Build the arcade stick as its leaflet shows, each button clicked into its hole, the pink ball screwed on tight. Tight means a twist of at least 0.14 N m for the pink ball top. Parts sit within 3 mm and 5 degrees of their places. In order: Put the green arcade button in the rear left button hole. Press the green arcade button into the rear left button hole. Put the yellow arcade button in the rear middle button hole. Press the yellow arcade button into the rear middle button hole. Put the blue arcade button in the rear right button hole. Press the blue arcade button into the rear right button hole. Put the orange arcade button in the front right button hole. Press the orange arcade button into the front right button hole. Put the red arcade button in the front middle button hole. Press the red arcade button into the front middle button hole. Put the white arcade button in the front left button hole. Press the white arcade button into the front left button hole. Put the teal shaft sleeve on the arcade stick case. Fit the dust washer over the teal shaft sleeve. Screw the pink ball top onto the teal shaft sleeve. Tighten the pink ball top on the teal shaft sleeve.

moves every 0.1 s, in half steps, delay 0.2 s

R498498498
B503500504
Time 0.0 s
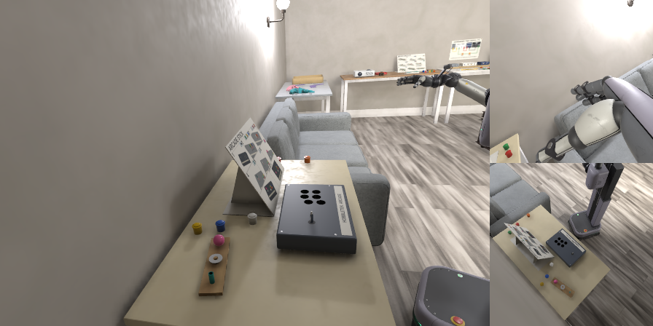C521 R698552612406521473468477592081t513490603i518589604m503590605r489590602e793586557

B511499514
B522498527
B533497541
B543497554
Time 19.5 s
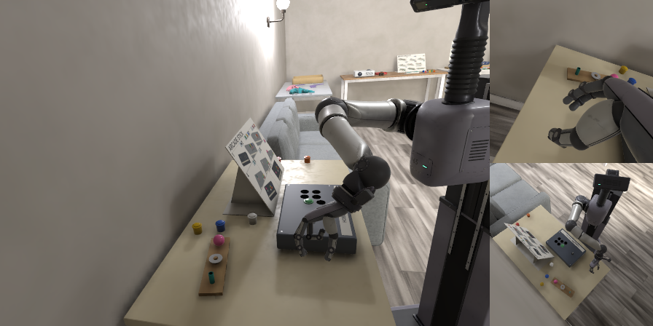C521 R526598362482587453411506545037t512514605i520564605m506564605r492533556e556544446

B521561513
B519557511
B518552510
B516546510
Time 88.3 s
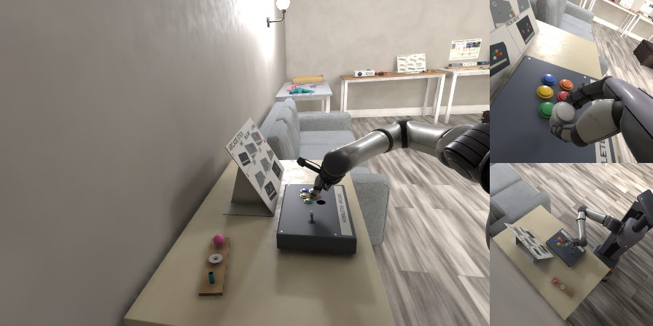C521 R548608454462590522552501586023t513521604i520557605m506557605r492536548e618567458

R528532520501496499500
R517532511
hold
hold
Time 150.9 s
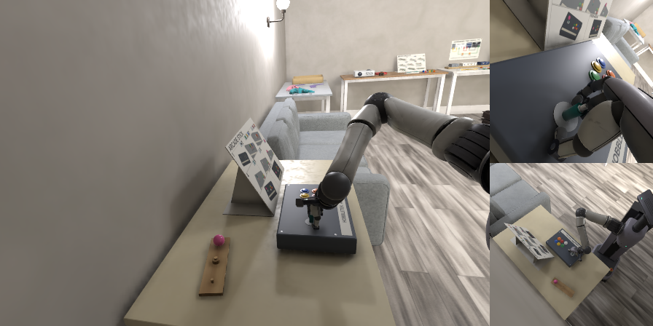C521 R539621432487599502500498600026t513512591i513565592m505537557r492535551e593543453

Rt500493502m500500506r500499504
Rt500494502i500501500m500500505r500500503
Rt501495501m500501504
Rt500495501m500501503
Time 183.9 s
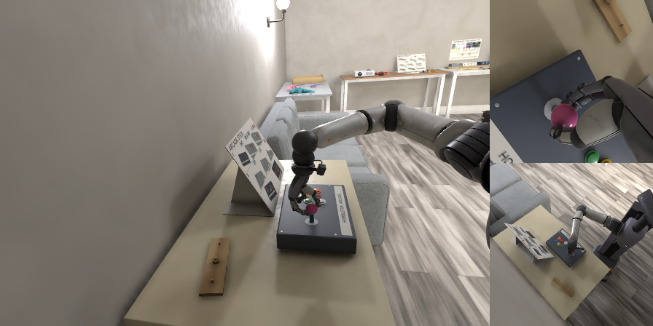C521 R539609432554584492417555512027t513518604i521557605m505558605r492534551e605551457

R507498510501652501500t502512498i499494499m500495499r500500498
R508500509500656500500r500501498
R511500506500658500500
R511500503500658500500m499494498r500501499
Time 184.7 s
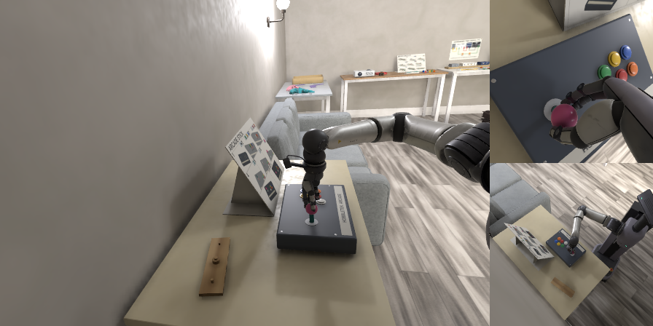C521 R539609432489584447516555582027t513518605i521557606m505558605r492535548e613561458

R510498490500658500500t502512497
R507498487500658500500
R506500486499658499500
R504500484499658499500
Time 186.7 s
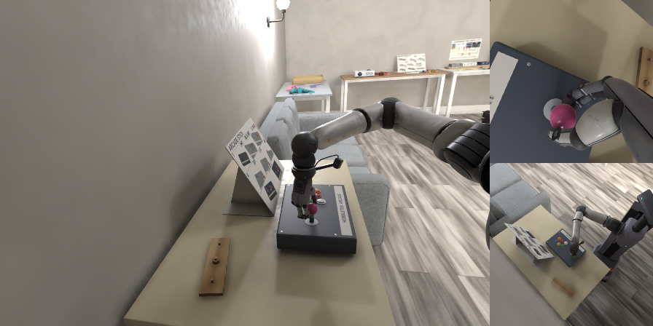C521 R539609431535584542445555437035t513514605i520561606m506562605r492536547e602548456

Rt499501500i500502500r500499505
R501498499r500499504
R501498499500496500500r500499504
R503498497500474500500
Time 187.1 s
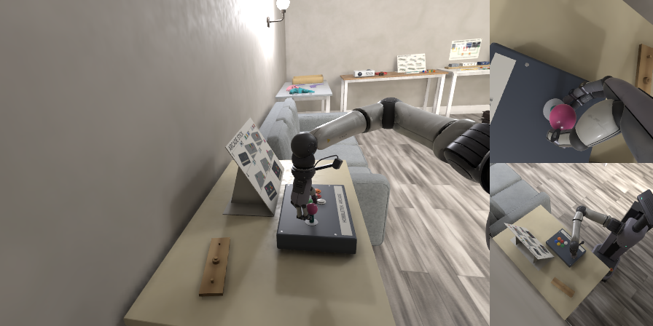C521 R539609431536584541445555437039t513513605i520565606m506564605r492534553e602548456

R506498494500444500500
R509498494500406500500
R511498494500374500500
R513500496500354500500
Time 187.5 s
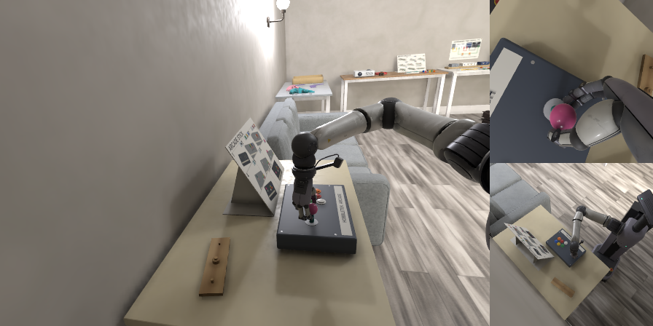C521 R539609431526584548461555426039t513514605i520565606m506564605r492534555e602548456

R514500497500344500500
R514500500500340500500
R513498504500338500500
R510498507501338499500
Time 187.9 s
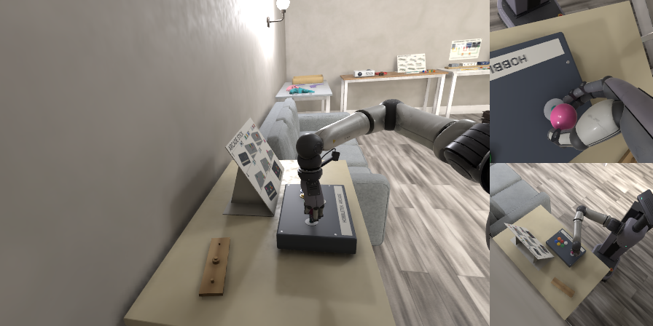C521 R540609431483584552525555420039t513514605i520565606m506564605r492534555e604551457

R508498509501338499500
R506500509501338499500
R504498510500338500500
R501498510500338500500
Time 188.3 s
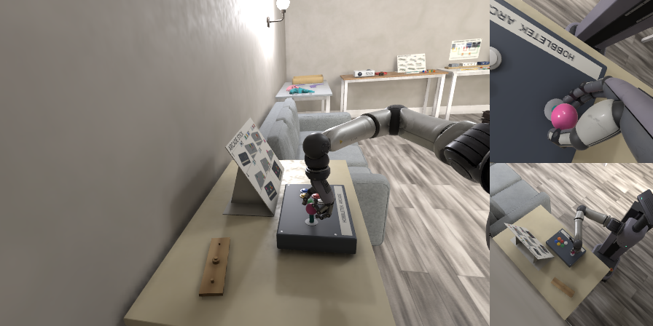C521 R540609432450584521577555467039t513514605i520565606m506564605r492534555e609556458

R499498510501338499500
R496500510501338499500
R491500508501338499500
R490500507500338500500
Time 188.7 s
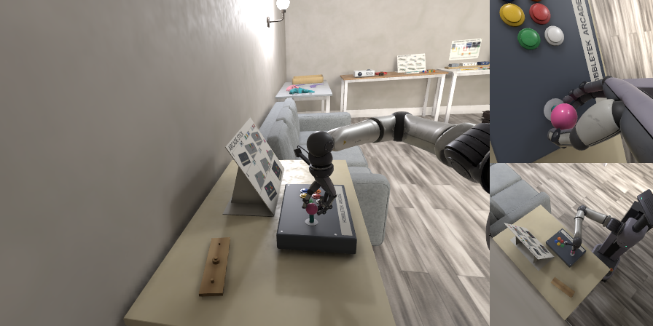C521 R540609432451584476575555537039t513514605i520565606m506564605r492534555e612560458

R489500506500338500500
R489498503500338500500
R489498500501338501500
R489498497501338501500
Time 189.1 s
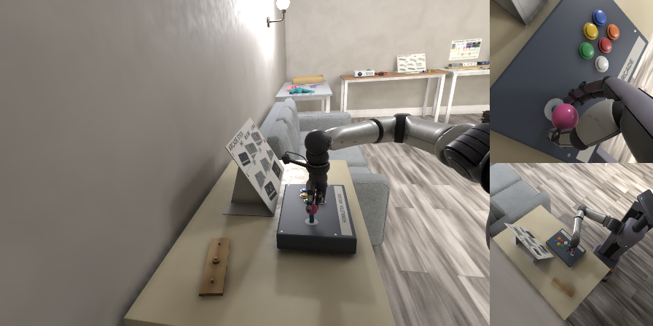C521 R539609432487584447521555581039t513514605i520565606m506564605r492534555e613561458

R489500494501338501500
R489500491501338499500
R490500490501338499500
R492498489500338500500
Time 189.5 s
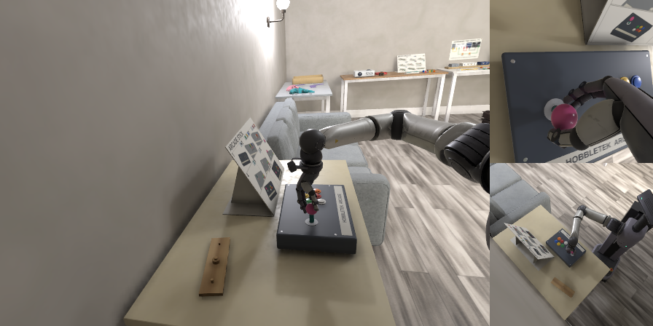C521 R539609432531584455452554569039t513514605i520565606m506564605r492534555e610557458

R494498486500342500500t500505500i500494500m500496500
R497498489500360500500i500493500m500495500
R500498489500384500500t500505499i500493499
R499498493500424500500t499500499i500493499m500495500
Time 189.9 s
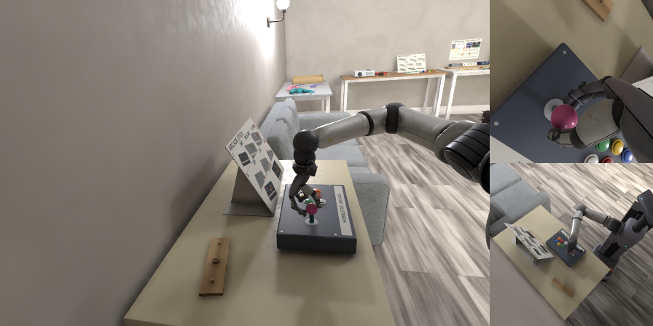C521 R539609432554584494417555511032t513516605i520560606m506561605r492534555e605552457

R499498496500458500500t499499500i500498500m500495500
Rt499501500m499500500
R501498499t500514498i499496499m500497499r500500499
Rt501525494i498490497m500493497r500500498
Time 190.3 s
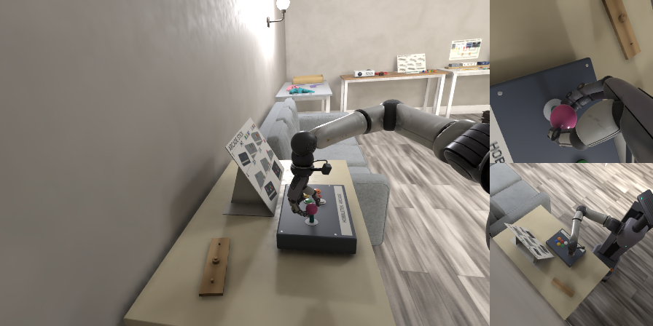C521 R538609432553584512418555483031t514514605i521558606m505558606r492534555e603550457

Rt501526493i498489497m500490496r500500497
R499500499500504500500t501526492i498487496m499487495
R499500501500524500500t501527491i498485495r500500498
R499500504500552500500t502529490i498485495m499486495r500500498
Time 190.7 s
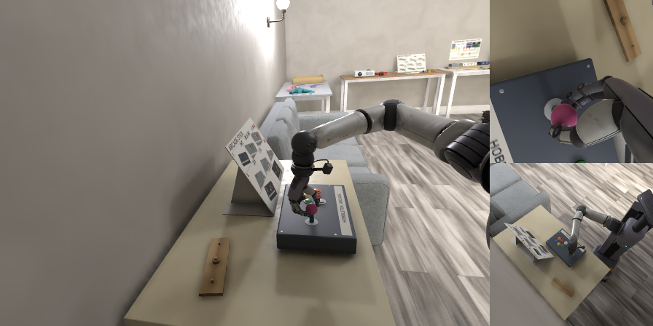C521 R539609432553584512418555483027t514518605i520557605m505558605r492534552e603550457

R499500507500588500500r500500498
R501500510500618500500r500500498
R503498511500638500500r500500498
R506498511501648501500
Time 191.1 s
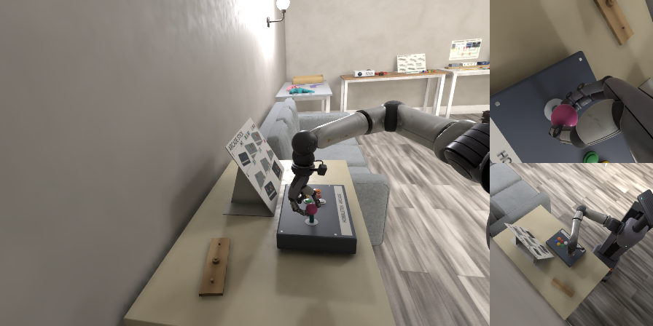C521 R539609432554584491417555513026t514518605i520556605m505558605r492534550e605552457

R507498510501650501500
R510498507500652500500r500501499
R511500506500652500500
R513500504500652500500
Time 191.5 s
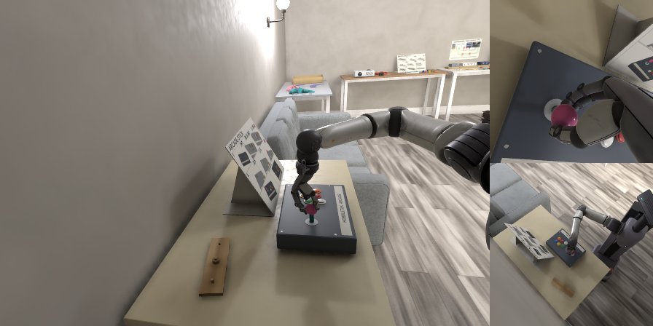C521 R539609432532584456451554568026t513518605i520556605m505558605r492534549e610557458

R514498500500652500500r500501499
R514498497500652500500
R514498494500652500500
R511498492500652500500
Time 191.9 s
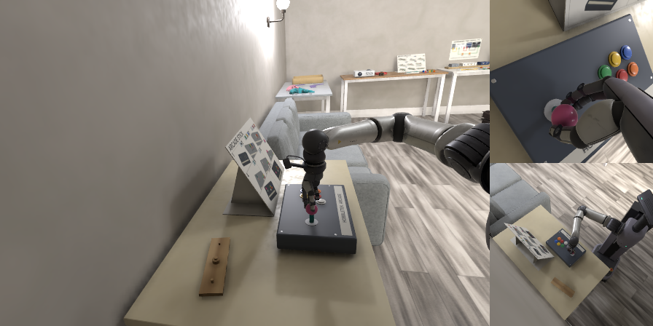C521 R539609432490584447515554583026t514518605i520556605m504558605r492535547e613561458

R511498489500652500500
R509498486500652500500
R507498484500652500500
R504498484500652500500
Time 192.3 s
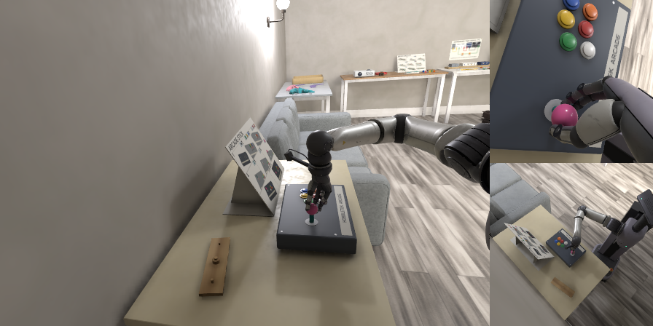C521 R540609432454584471570555546026t514518605i520556605m504558605r492536547e613561458

R501498484499652501500
R499498484499654501500
R496498484499654501500
R492498486500652500500
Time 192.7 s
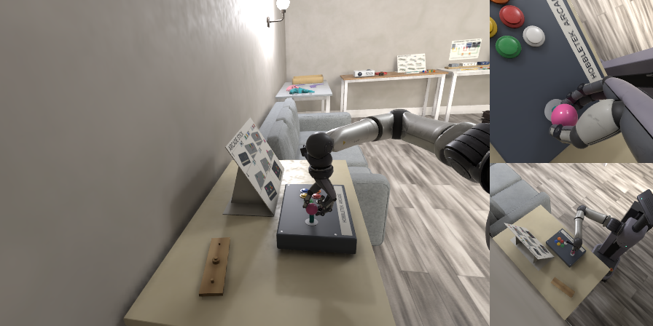C521 R540609432447584513581555481026t514518605i520556605m504558605r492536547e609557458

R490498487500652500500
R489498489499652501500
R486498491499652501500
R486498494499650501500
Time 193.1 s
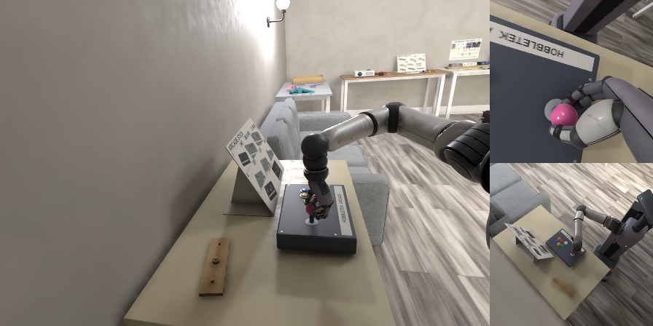C521 R540609431468584545550555433026t514518605i520556605m504558605r492536547e606552457

R486498497500632500500
R487498496501610501500
R489498497501572501500
R492498497500540503500t510528490r499501499
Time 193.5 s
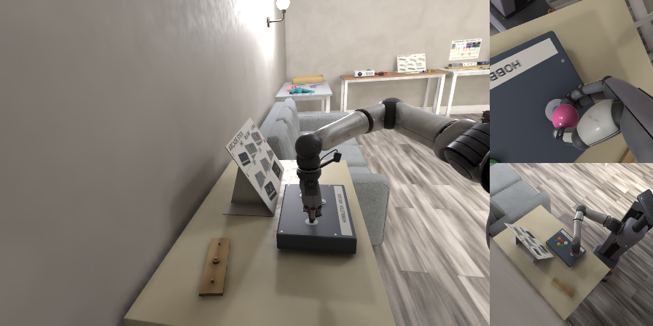C521 R540609431511584554485555418025t507519604i522556605m504558605r492536547e602548456

R492498497500518503500t513528490
hold
Rt516528490i496486495
hold
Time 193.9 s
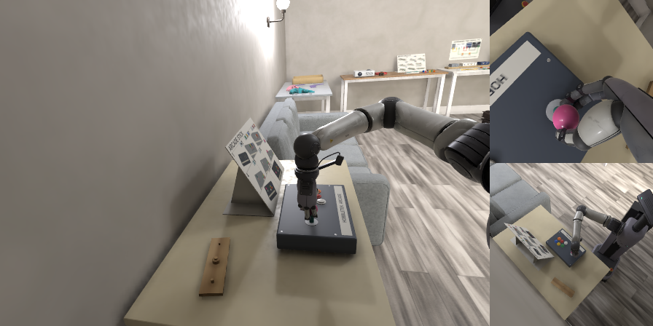C521 R540609431520584551471555422024t505520604i522555605m505558605r491536546e602548456

R494496497501506501500t517529490
R496498499501522501500
R496496499501540501500
R496498499501538501500t517530489i496484494m500488495
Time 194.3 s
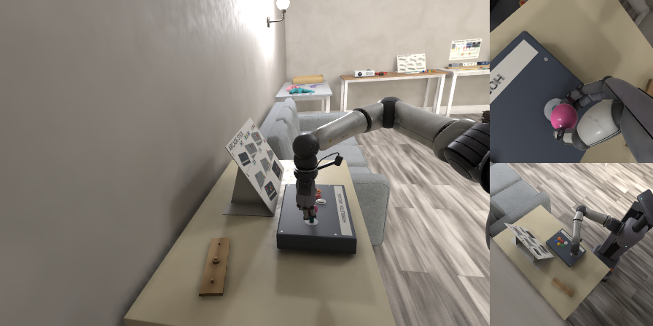C521 R539609431521584551468555423025t507519604i522556605m505557605r491536546e602548456

hold
hold
Rt519530488
R500496497500504503500
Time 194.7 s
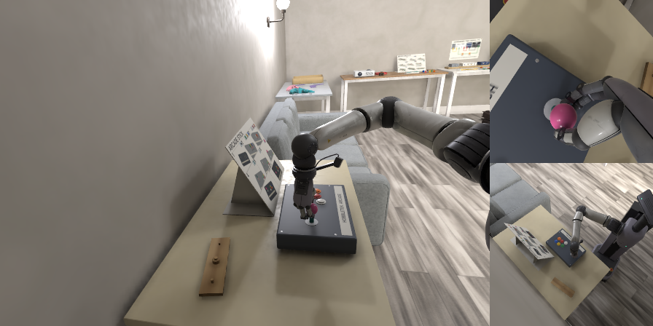C521 R539609431529584547457555428024t507519604i522555605m506557605r491536546e601547456

hold
hold
hold
Rt514523494i497487496m499490497
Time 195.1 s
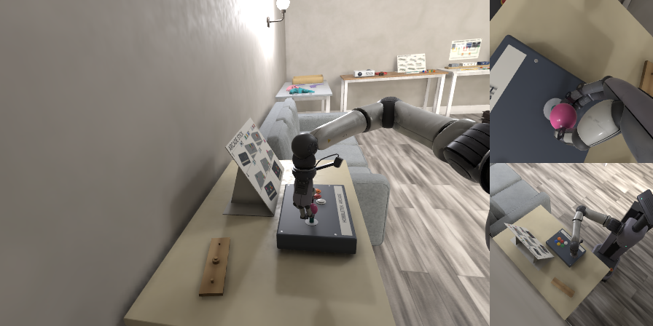C521 R539609431529584546456554428025t506519604i522556605m506557605r491536546e602548456

Rt506508499i498496499m500497499
Rt500499500i500501500m500501500
R500498497t501498500i500502500m500502500
Rt501497500i500503500m500503500
Rt502496500i500504500m500504500
Rt504490500i499512500m500511500r500499504
Rt505492500m500509500
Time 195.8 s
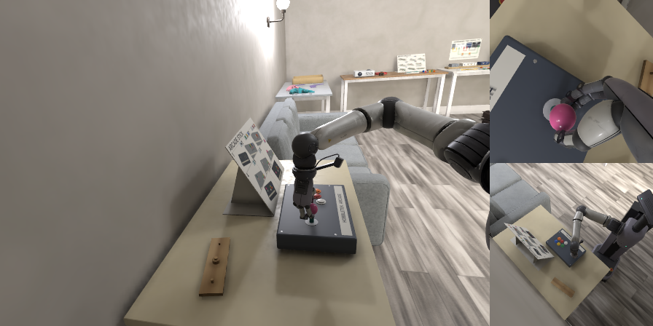C521 R539609431528584546455554429031t506516604i522559606m506560605r491536546e602548456

Ri499507500r500499504
Rt503499501r500499504
R501496499t502498501i499503500m499503500r501499504
R501476499t501497501i499505500m499505500r501499504
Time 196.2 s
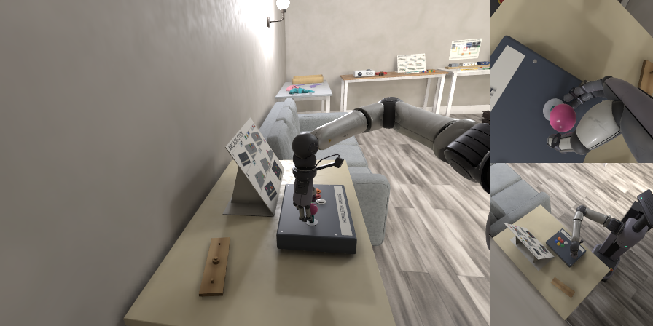C521 R539609431528584546455554429049t511508604i521570606m506569605r491535551e602548456

R501454499t501497500
R500430497
R500416497
R500414497
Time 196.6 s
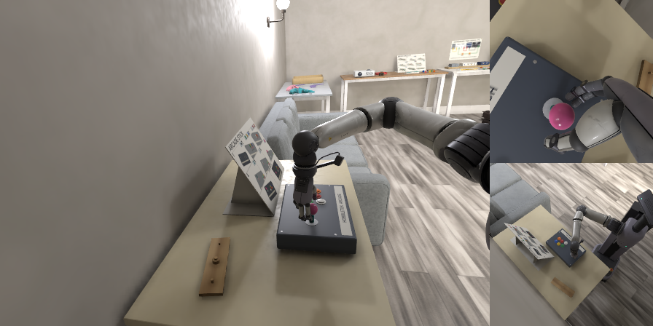C521 R539605431528584546455554429057t512505605i520574606m505574605r492534555e603548457

R500422497
R501444499
hold
R501486499
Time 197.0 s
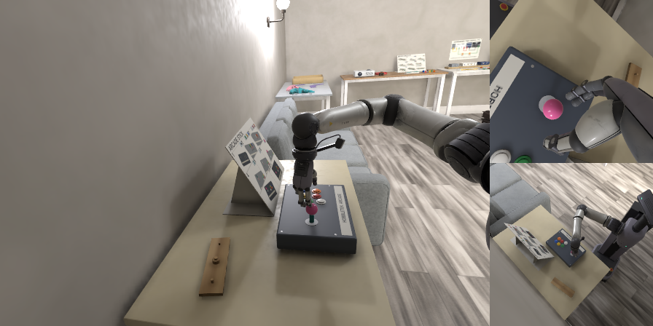C521 R539593431528584546455554429057t513504605i520574606m505574605r492534555e603545456

hold
hold
hold
hold
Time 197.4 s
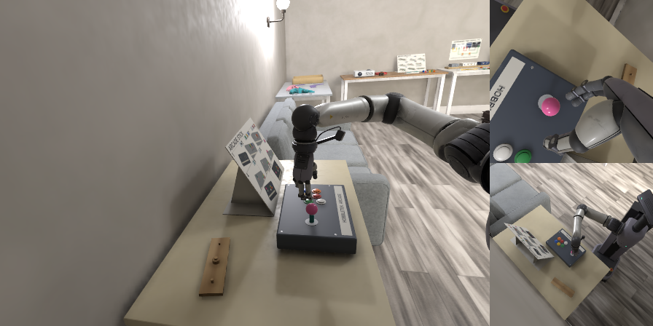C521 R539590431528584546455554429057t513504605i520574606m505574605r492534555e603545456

hold
hold
hold
hold
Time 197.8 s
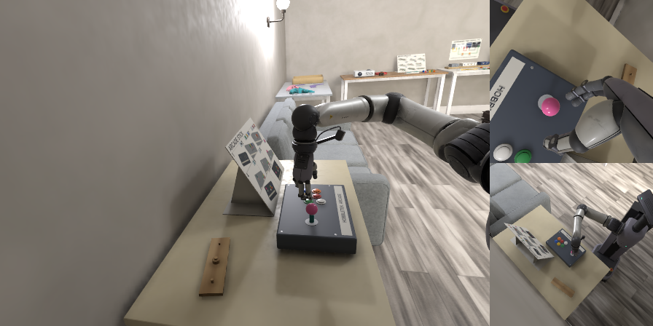C521 R539590431528584546455554429057t513504605i520574606m505574605r492534555e603545456

hold
hold
hold
hold
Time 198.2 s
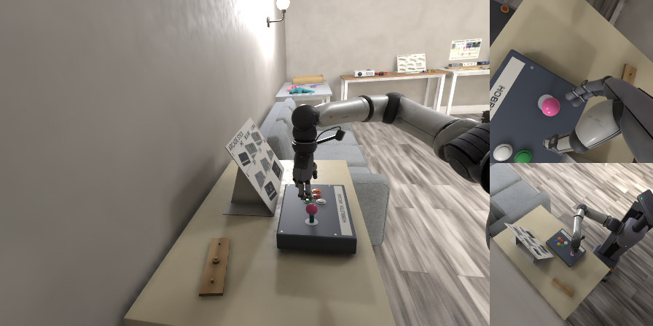C521 R539590431528584546455554429057t513504605i520574606m505574605r492534555e603545456

done
